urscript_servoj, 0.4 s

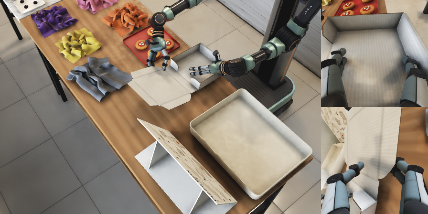R joints 48 0 36 57 -56 55, 754 -79 872, 51 69 -52, 41 -72 -56, 50, tips 0 -33 145, 12 35 146, -12 33 146. L joints 20 -5 76 47 -87 -4, 548 16 827, 10 -78 -61, -98 3 -20, 126, tips 0 75 145, 12 -72 147, -12 -74 146. Torso joints 707. Base. Camera 1364 824 2133, -32 -47 -82, -81 59 -3
servoj([0.8291, 0.0051, 0.6216, 0.9924, -0.9756, 0.9622]) # right
rq_move(154) # right
set_thumb([0.000, -0.033, 0.145]) # right
set_index([0.012, 0.035, 0.146]) # right
set_middle([-0.012, 0.033, 0.146]) # right
servoj([0.3485, -0.0895, 1.3303, 0.8141, -1.5185, -0.0746]) # left
rq_move(0) # left
set_thumb([0.000, 0.075, 0.145]) # left
set_index([0.012, -0.072, 0.147]) # left
set_middle([-0.012, -0.074, 0.146]) # left
set_torso([0.707])
set_base([0.000, 0.000, 0.0000])

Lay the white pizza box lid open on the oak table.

servoj([0.8680, 0.0192, 0.6122, 1.0150, -1.0855, 0.8634]) # right
rq_move(151) # right
set_thumb([0.000, -0.035, 0.145]) # right
set_index([0.012, 0.033, 0.147]) # right
set_middle([-0.012, 0.034, 0.146]) # right
servoj([0.4344, -0.0821, 1.1451, 0.8141, -1.5314, -0.0376]) # left
rq_move(21) # left
set_thumb([0.000, 0.066, 0.148]) # left
set_middle([-0.012, -0.070, 0.147]) # left
set_torso([0.706])
set_base([0.000, 0.000, -0.0001])
